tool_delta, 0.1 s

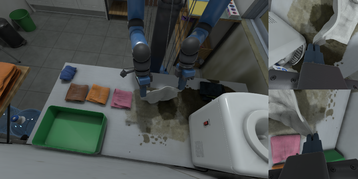R 59 586 274, 9 90 -42, 20 -43 -88, 3. L 269 585 319, 8 91 -41, -20 42 89, 2. Base. Camera 1540, 2 89 46, 100 -2 0

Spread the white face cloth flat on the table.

R483516474496494511498 L519463483505506511498 B500500500
